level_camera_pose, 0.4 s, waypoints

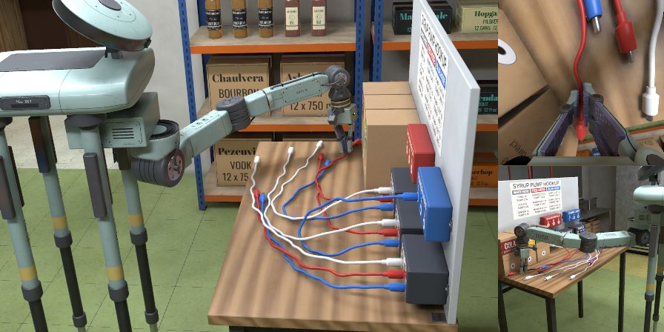R 284 867 1962, 14 99 -5, -83 14 54, 7. Base. Camera 889, -2 42 91, 100 5 0
R571717741514599495417514554007 B500500500

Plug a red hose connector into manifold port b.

R571717741514599496417514554000
